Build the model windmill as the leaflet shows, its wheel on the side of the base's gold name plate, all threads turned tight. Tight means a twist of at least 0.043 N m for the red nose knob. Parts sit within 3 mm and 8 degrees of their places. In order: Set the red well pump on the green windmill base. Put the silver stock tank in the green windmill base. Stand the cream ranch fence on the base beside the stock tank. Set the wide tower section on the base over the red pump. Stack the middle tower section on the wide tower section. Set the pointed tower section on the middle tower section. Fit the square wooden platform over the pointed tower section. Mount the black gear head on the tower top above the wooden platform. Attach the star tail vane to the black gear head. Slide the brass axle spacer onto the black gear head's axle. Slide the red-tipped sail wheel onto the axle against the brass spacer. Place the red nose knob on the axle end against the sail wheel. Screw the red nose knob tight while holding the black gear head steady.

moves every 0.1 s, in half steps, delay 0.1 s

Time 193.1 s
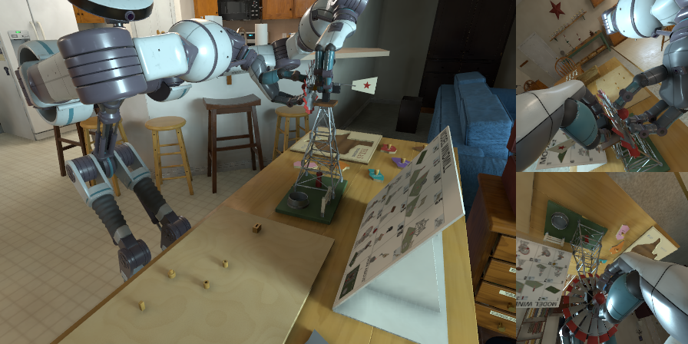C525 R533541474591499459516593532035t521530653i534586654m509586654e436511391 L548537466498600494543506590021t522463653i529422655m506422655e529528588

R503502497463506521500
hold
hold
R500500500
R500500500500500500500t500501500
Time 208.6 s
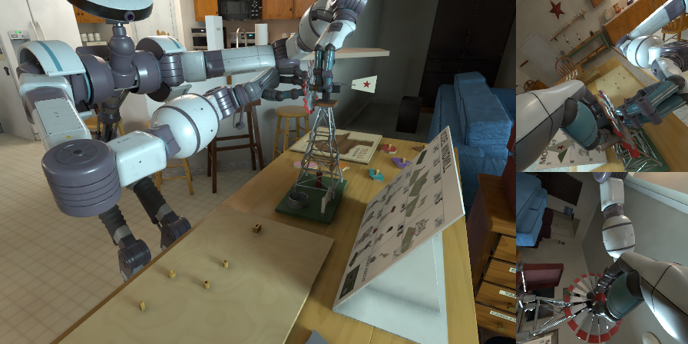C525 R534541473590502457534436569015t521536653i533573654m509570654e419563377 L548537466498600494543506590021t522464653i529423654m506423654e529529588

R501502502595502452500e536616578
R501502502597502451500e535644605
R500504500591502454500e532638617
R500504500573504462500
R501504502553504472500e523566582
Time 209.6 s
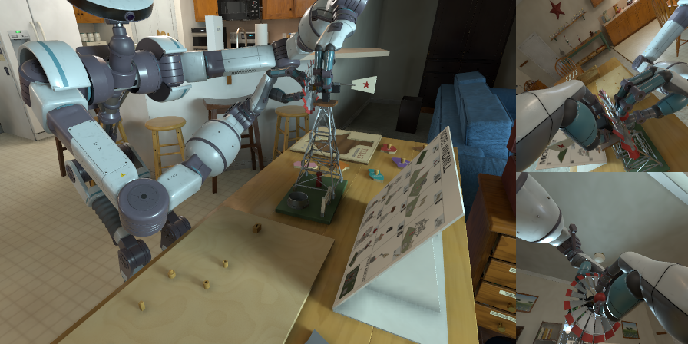C525 R533541473590500457489403476015t521536653i534573654m509570654e429600408 L548537466498600494543506590021t522464653i530423655m506422654e529529588

Rt500503500i500498500m500499500
R502502499496500502500t500500501i499500500m500499500
R502500499493500503500i499501500m500500499
R502500499493500503500t500499500m500501500
R501500502489500505500i500501499
R501500502484500507500t500498499m500502500
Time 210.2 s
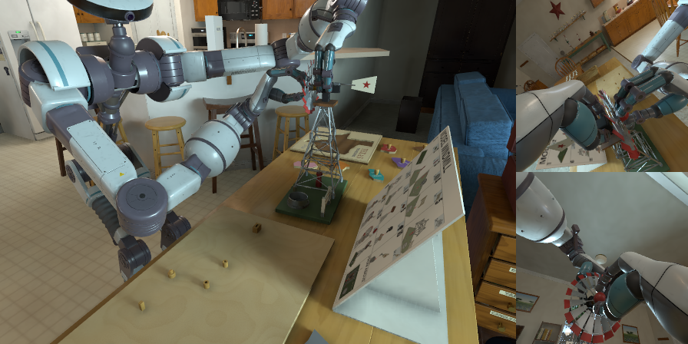C525 R533541473590500457491402480018t521534654i534575655m509571654e429599406 L548537466498600494543506590021t522464653i531423655m506422654e529529588

R500500500473500514500t500495500i500505500m500506500e490466458
R500500500459500520500t500493499i500511500m500514499
R500500500439498529500t501495500i500509501m500515500e477416418
R500500500419498540500t501499500m500509500e473378398
R500498500408498545500t500502500m500502500e473348398
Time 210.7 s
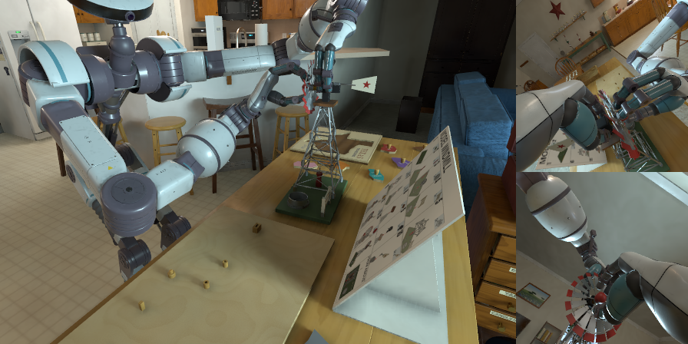C525 R534541473590500457506401513035t521528653i534584654m509584654e426588394 L548537466498600494543506590021t522464653i531423655m506422654e529529588

R500500500407498547500t500502500e468374422
R500498500411500546500e464416444
R498500501414498544500e474428461
R498500501414498544500e487414471
R499498503414498544500e500400480 Lt502484496i499510497m500505499
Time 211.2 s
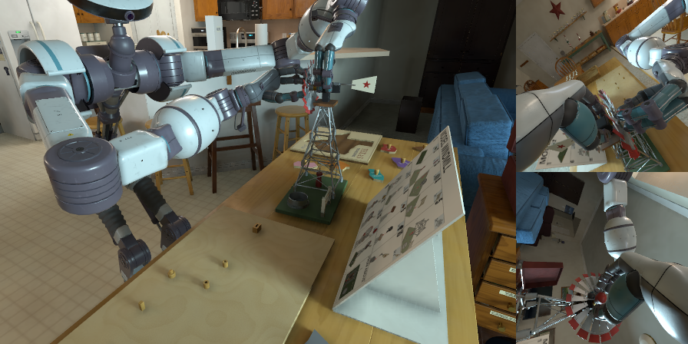C525 R534541473590499456538452579035t521530653i534585655m509586654e419560376 L548537466498600494543506590021t522464653i531423655m506422654e529529588

R499498503416498543500e514388496
R501500502417500545500e526390510
R500498500415500546500e535404524
R501500502412500547500e552432545
R501502502405502548500e565438559
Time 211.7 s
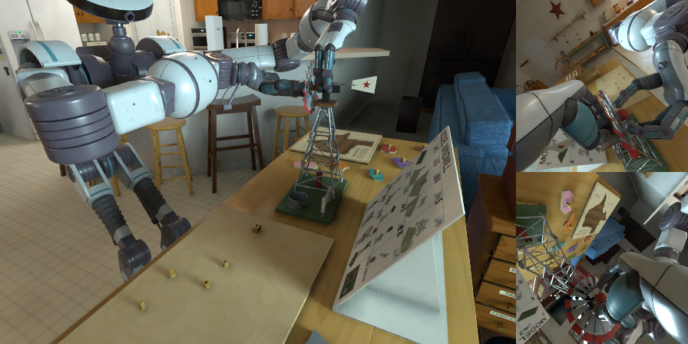C525 R534541473590499457540537584035t521530653i534585655m509586654e423534376 L548537466498600494543506590021t522464653i530423655m506422655e529529588

R502504504403502549500e567400573
R502500504403504549500
R499498503413504545500
R498500501432504534500
R501500497458504523500
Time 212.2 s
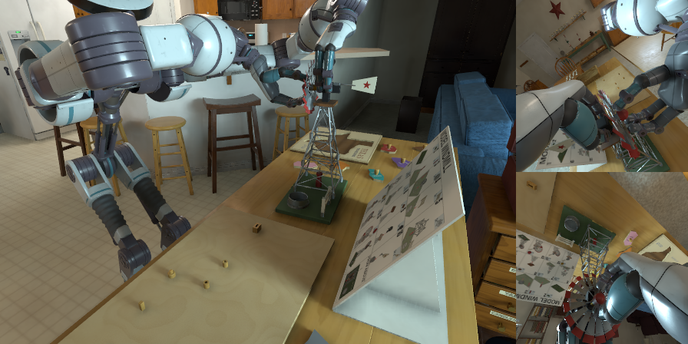C525 R534541474591499459510597521035t521530653i534585655m509586654e438507395 L548537466498600494543506590021t522464653i530423655m506422655e529529588

hold
R501500497497504503500
hold
hold
Rt500502500i500497500
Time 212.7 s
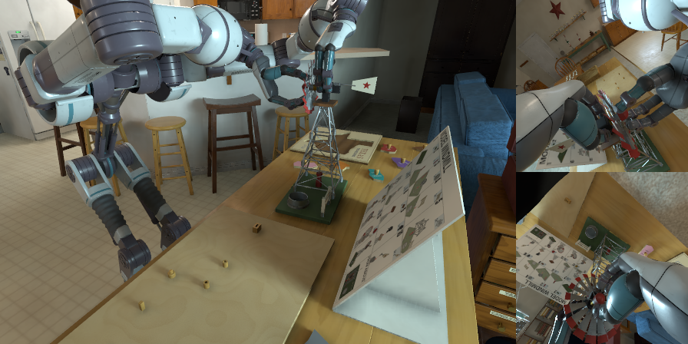C525 R533541473590500457500600502035t521530653i534585655m509586654e441500401 L548537466498600494543506590021t522464653i530423655m506422655e529529588

R502502499502500499500t500505500i500494500m500496501
Ri500494500
R500500500503500497500t500505500i500494500m500496500
Rt500499500i500494500m500494500
R500500500504500498500i500494500m500494500
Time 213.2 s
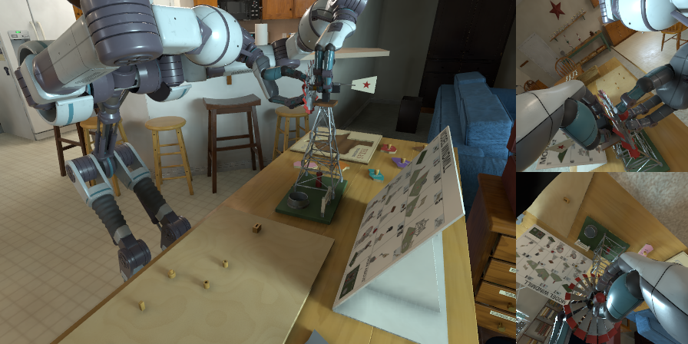C525 R534541473590500457502600503026t521534653i534579655m509583655e441500401 L548537466498600494543506590021t522464653i530423655m506422655e529529588

R500500500505500498500i500494500
R500500500509500496500i500493500m500494500
R500500500516500493500i500493500m500494500
R502500499526500489500i500499499m500494500
R502500499541500480500m500494500
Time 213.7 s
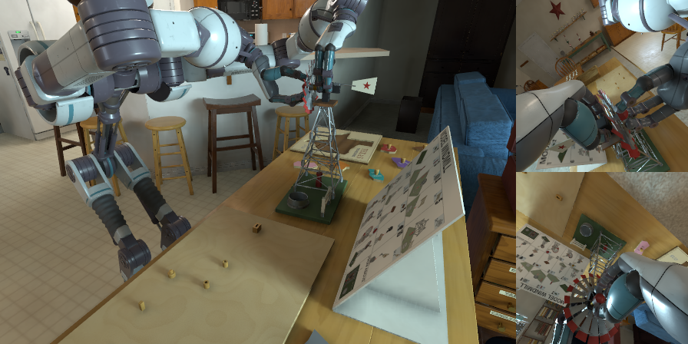C525 R534542474590500457505599511020t521532653i534571656m509574655e440503399 L548537466498600494543506590021t522464653i530423655m506422655e529529588

R500498500558498472500m500494500
R499498498574498463500t500503500i499498500m500499499
R499498498585500459500t501507499i499496499m500499498e452634429
R501500497589500454500t501511498i499494499m500498498e440604432
R499500498591498454500t502513497i499493498m500496498e435572441
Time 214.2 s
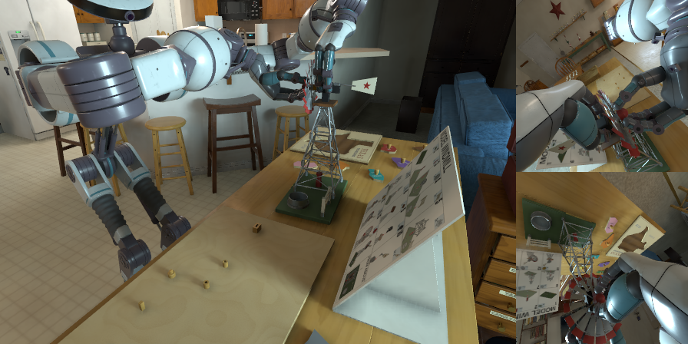C525 R534541474590501456529573562017t521532654i534571655m509569655e432527384 L548537466498600494542506590021t522464653i530423655m506422655e529529588

R497498499589498454500e442568453
R499500498587496455500i498492498m500494498e454584470
R500502500586496456500e465600485
R499502498584498457500i498492497e476608500
R499502498583500455500e490602513
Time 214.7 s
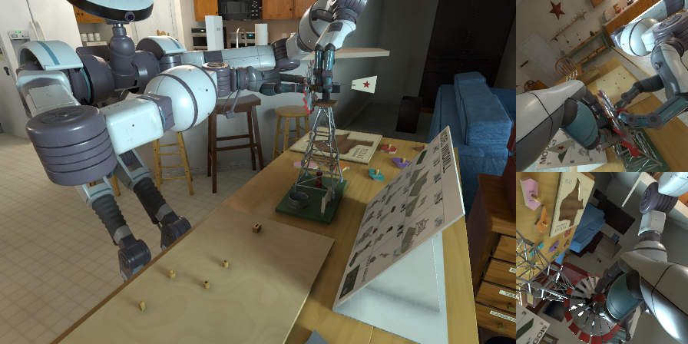C525 R534541473590502456544491590015t521534653i534571655m509569655e420548374 L548537466498600494543506590021t522464653i530422655m506422655e529529588

R501504497583500455500e502592525
R502506499586500456500e520570535
R500504500591500454500e531578552
R501506502595502452500e536614578
R501506502597502451500e535644605
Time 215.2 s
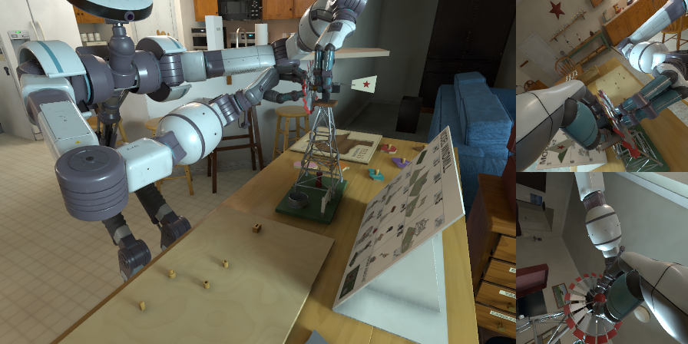C525 R533540473591502458525417550015t521534653i534571655m509569655e422570381 L548537466498600494543506590021t522464653i530422655m506422655e529529588

R500506500591502454500e532638617
R501506502575504463500
R501506502554504474500e521566583
R501506502529504485500
R503504501
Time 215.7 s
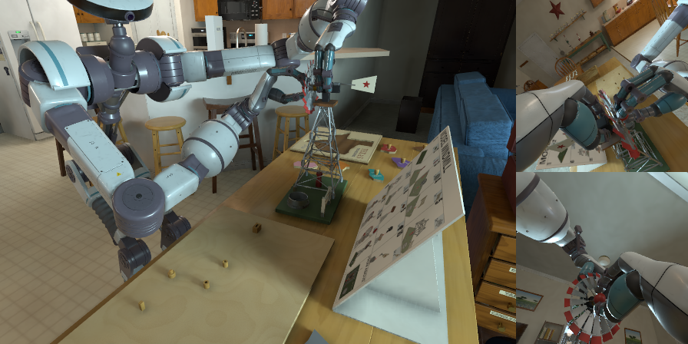C525 R533541473591501458491402480015t519535653i534570655m510571655e428599406 L548537466498600494543506590021t522464653i530423655m506422655e529529588

hold
Rt505511498
Rt503508499i499495499m499495498
R503504501496500502500t501502500i500498500m500498500
R503504501495500502500t500499500i500501500m500501500
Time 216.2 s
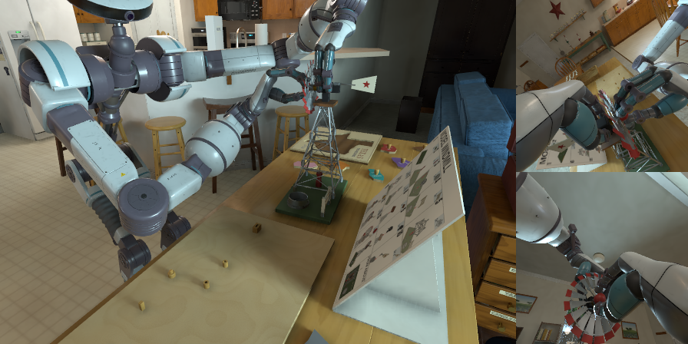C525 R533541473590500457489403477016t520534653i534571655m509571655e429600408 L548537466498600494543506590021t522464653i530423655m506422655e529529588

R503504501493500505500
R503502501490500507500t500499499i499501499m500501499
R503502501486500508500t500499500
R501502502479500511500t500496500i500502500m500503500 Lm500506498
R501500502464498518500t501494500i500508499m500509499e489454446
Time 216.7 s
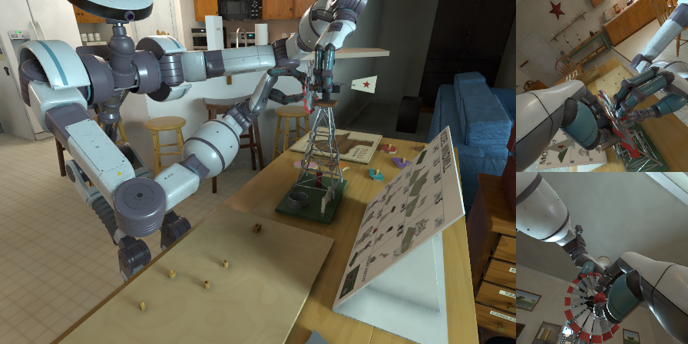C525 R533541473590500457494401486020t519533653i534574655m510573655e428598405 L548537466498600494543506590021t522464653i530423655m506422655e529529588

R501500502448498525500t501492500i500515499m499516498
R500500500426500535500t501495500i500512499e476392406
R500500500410500544500t501499500i500506500m500506500e474352396
R499498498406498545500t501502500i500499500m500499500e469356409
R500500500409498546500t501503501m500497501e465402435
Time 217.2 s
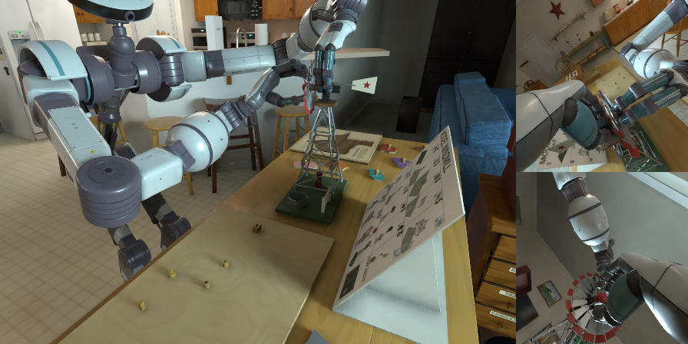C525 R534541473590499456522414546041t521526653i534587654m509588654e424575385 L548537466498600494543506590021t522464653i530423655m505422655e529529588

R498500501413498545500t501503500e469428455
R499498503414498544500t500503500e485422470
R499498503416498543500e497402477
R499498503416498543500t500501500e509390490
R500498500416498543500e516390502
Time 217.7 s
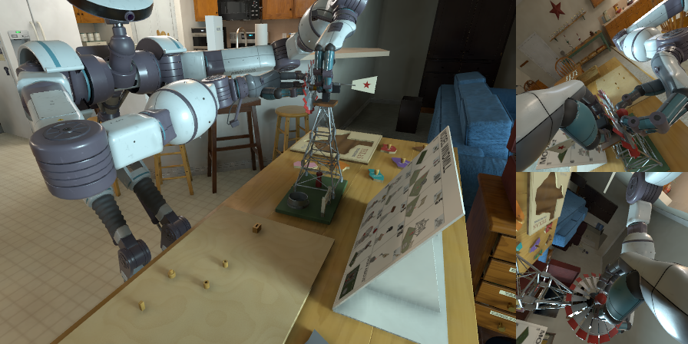C525 R534541473590499456543486589035t521530653i534585654m509586655e419552374 L548537466498600494543506590021t522464653i530423655m505422655e529529588

R500500500415500546500e533402520
R501500502413502547500e546416535
R502502504408502549500e563442553
R502500504403502549500e566414567
R500504504404502551500
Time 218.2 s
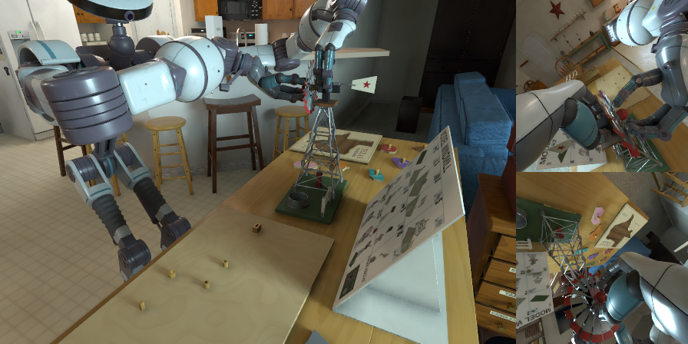C525 R534541473591499458531570564035t521530653i534585654m509586655e428529380 L548537466498600494543506590021t522464653i530423655m505423655e529528588

R501498502407504547500
R500500500423504538500
R500500500447504528500
R501502497474504516500
R501500497492504506500
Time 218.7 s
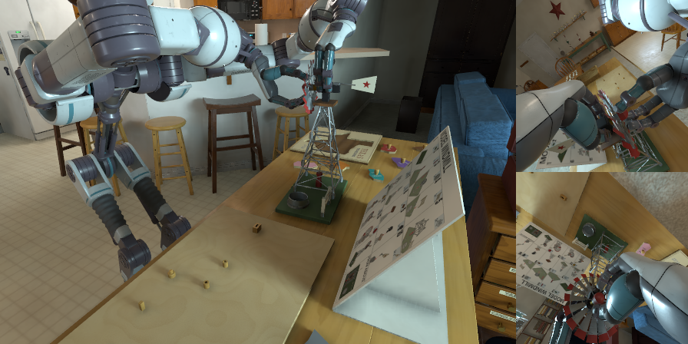C525 R534541474591500458502600503035t521530653i534585654m509586655e440501400 L548537466498600494543507590021t522464653i530423655m505423655e529529588

R501502497
hold
hold
Ri500501500m500499500
R500500500502500499500t500504500i500498500m500496500
Rt500505500i500496500m500495500
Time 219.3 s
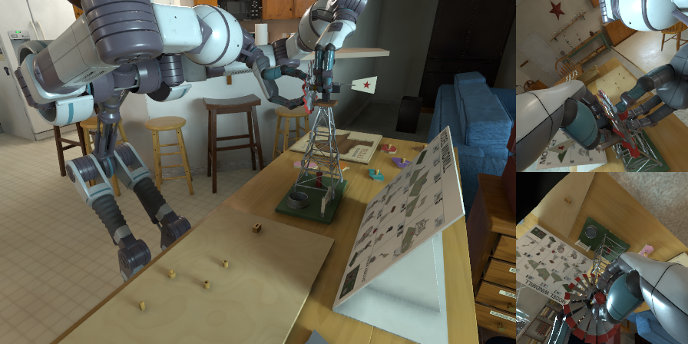C525 R534541473590500457500600502035t521530653i534585654m509586655e441499402 L548537466498600494543506590021t522464653i530423655m505423655e529529588

R500500500502500499500m500495500
R500500500504500498500t500504500i500496500m500495500
R502502499504500498500t500499500i500496501m500495500 Lt500484495i499511496m501506497
R502502499503500497500m500495500
R500500500505500496500i500495500m500495500
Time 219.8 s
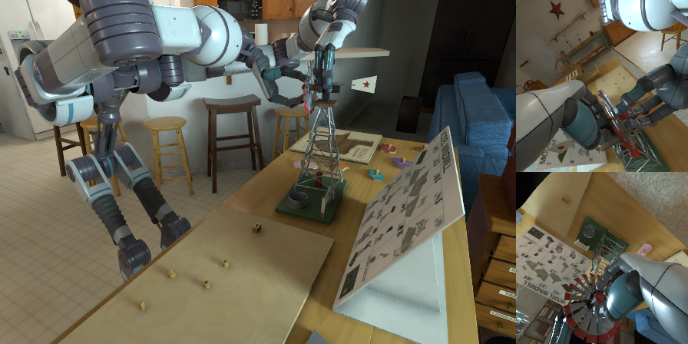C525 R534541473590500457502600504024t521534653i534580654m509578655e441500401 L548537466498600494543506590021t522464653i530423655m506423655e529529588

R500500500509500496500i500493500m500495500
R500500500516500493500i500493500m500494500
R500500500526500489500i500494500m500494500
R499500498541500480500i500498500m500494500
R502498499558498472500t500502500i500497499m500497499
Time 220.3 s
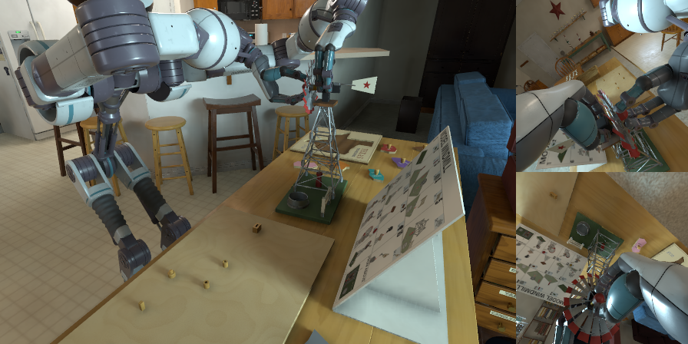C525 R534542474590500457508598516018t521532653i534573655m509570655e439505397 L548537466498600494543506590021t522464653i529423654m506423654e529529588

R501498497574498463500t501507499i499497499
R499498498585500459500t501511498i499495498m500498498e451638428
R498500496590500456500t502513497i499494498m500496497e441610434
R499498498591498454500e435574441
R498498501588498453500t505511497e442566453
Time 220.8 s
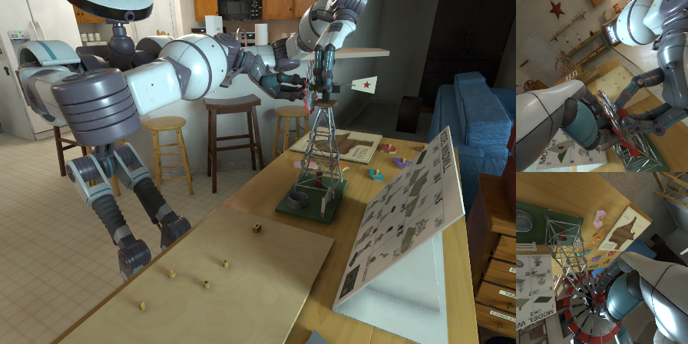C525 R534541473589502455535559573015t518534653i534570655m509569655e429532381 L548537466498600494542506590020t522463653i529423654m506423654e529529588

R498502501587496455500t507510498m499495498e454582470
R498504501586496456500i498493498e464602483
R498504501586498456500e478610501
R498502501584498457500e489606514
R500502500585498454500i498495498m500493497e501590523
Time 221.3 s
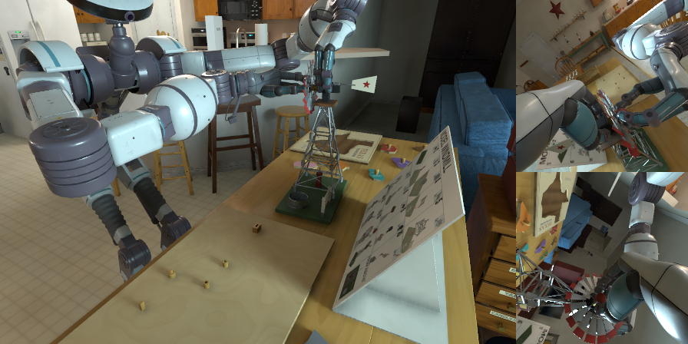C525 R534541473590502456543474586015t519535653i534570655m509570655e419554375 L548537466498600494543506590020t522463652i529422655m506422655e529529588

R500502500587500453500e520568535
R501502502591500454500i499497499e532578554 Lt500486497
R500502500595502452500m499490496e534618579
R500502500597502451500e532646604
R500502500593502453500i500500499m499491496e532638617
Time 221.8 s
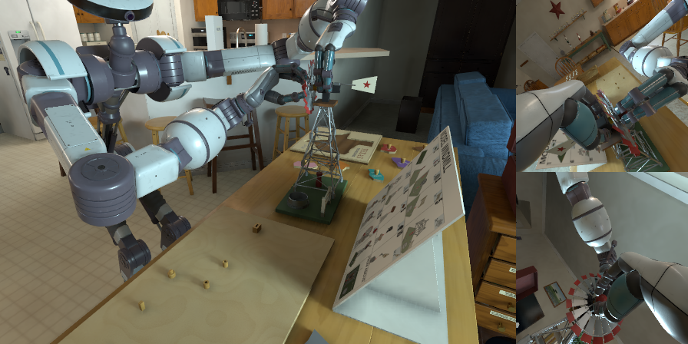C525 R534541473591502458518408534014t522535653i533567654m510573656e424577386 L548537466498600494542506590020t522463653i529422655m506422654e529529588

R499504498575504461500
R500506496553504472500t499505499i500499500m499489495e520566581
R502508495529504485500
Rt497505499m499487494
R501506497t497505499
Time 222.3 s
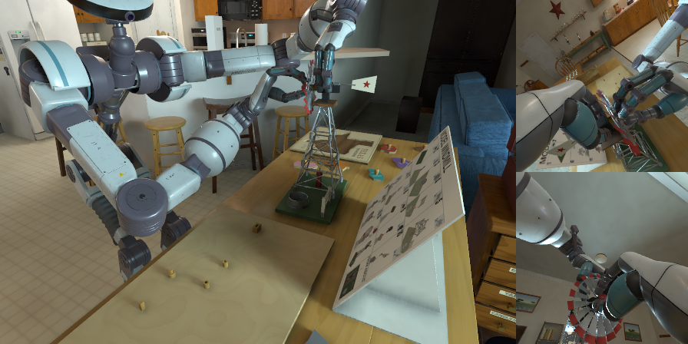C525 R533541473591500459490403477012t525538652i533566654m510575657e429600407 L548537466498600494542506590020t523463653i529421655m506422654e529529588

hold
Rt498503499m499491496
Rt499501500i500499500m499497499
Rt500499500i500501500m500501500
hold
Rt500499500i500501500
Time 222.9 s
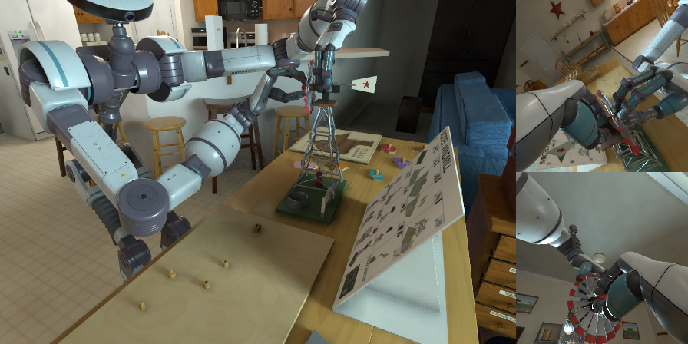C525 R533541473591500458489403477014t525538653i533567654m510577657e429600408 L548537466498600494542506590020t523463653i529421655m506422654e529529588

Rt500498500i500501500m500500499
Rt500496500i500503500m500502499 Lt498486496i501513496
Rt499492500i500511500m499507498
Rt498490500i500518499m499512497
Ri500519499m499508499
Rt498496501i500512500m500503500
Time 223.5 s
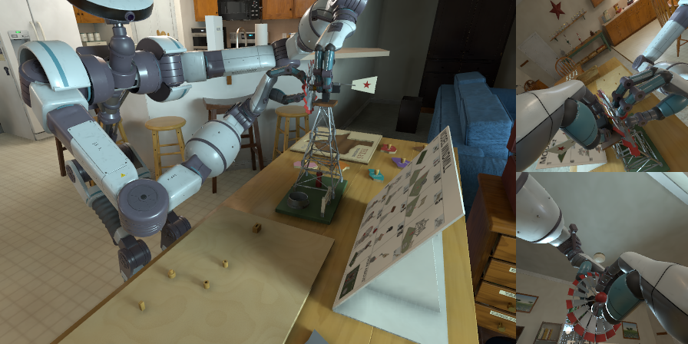C525 R533541473591500458489403477031t524530653i534578654m510584655e429600408 L548537466498600494542506590021t522463653i530422654m506422654e529529588

Rt498500501i500502501
R497500503
R482500510t499503500
R465500515
R448500516i500499500e489510500
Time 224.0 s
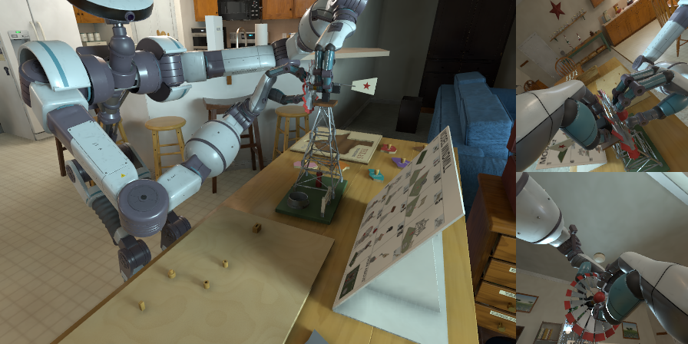C525 R532541474591500458489403477039t521527654i534587655m510587655e429601408 L548537466498600494543506590021t521464653i530423654m506422654e529529588

R438500514e487510495
R431500506e480512489
R430500500e475516487 Lt501485496i499510497m500506498
R441500495e477512486
R459500496e483508492
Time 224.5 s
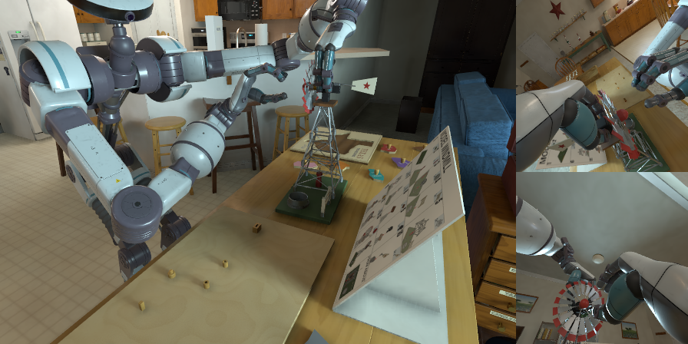C525 R515541476591500458489403477038t521529653i534587654m510587655e424604406 L548537466498600494543506590021t521464653i530423654m506422655e529529588

R481500497e492502497
hold
hold
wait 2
L499500498
hold
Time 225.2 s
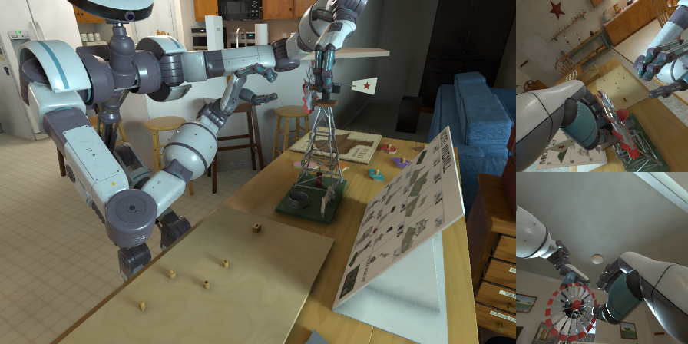C525 R510541476591500458489403477038t521529653i534587654m510587655e421605404 L548537466498600494543506590021t521464653i529423654m506422655e529529588

hold
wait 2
Lt502484496
L499500498
hold
hold
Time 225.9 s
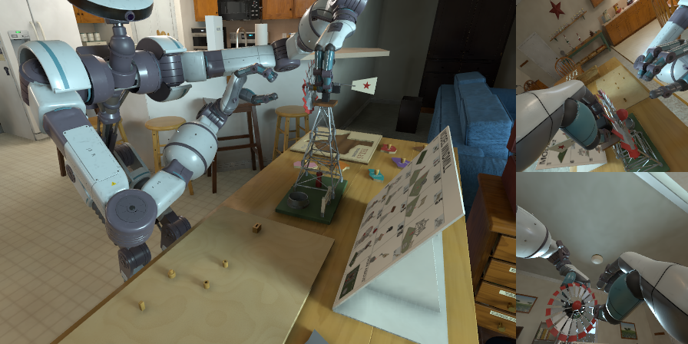C525 R510541476591500458489403477038t521529653i534587654m510587655e421605404 L548537466498600494543506590021t521464653i529423654m506422655e529529588

hold
Lt501492498i500505499m500503499
Lt499500500i500501500m500501500
Lt500501500i500499500m500499500
hold
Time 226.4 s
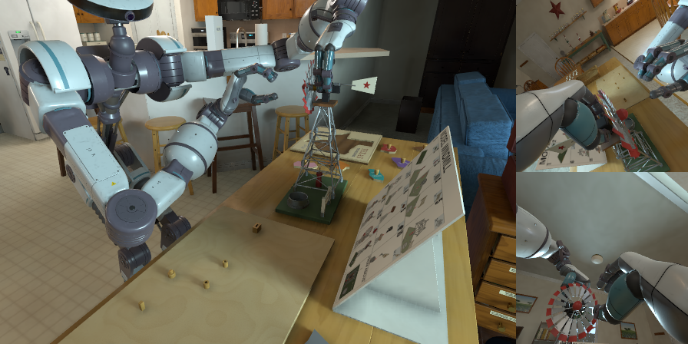C525 R510541476591500458489403477038t521529653i534587654m510587655e421605404 L548537466498600494543506590022t522464653i530422655m506422655e529529588

L500500500t500500499i500499500m500498500
Lt500501500i500499500
Lt500504500i500494500m500495500
Lt500508500i500492500m500492500
Lt500506500
Lt500502500m500496500
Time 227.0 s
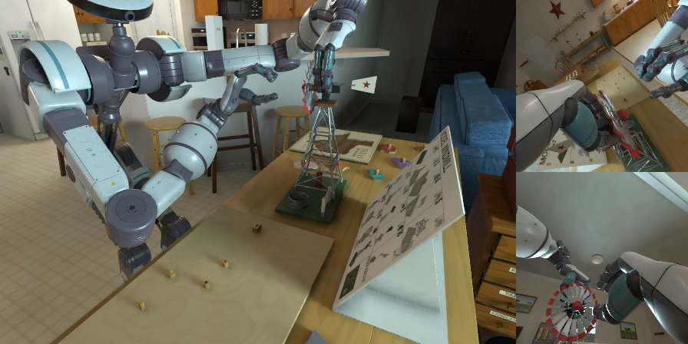C525 R510541476591500458489403477038t521529653i534587654m510587655e421605404 L548537466498600494543506590033t521469653i530416655m506416655e529529588

hold
hold
L500488500
L500466500
L504448509498498501500
L510442524496498502500
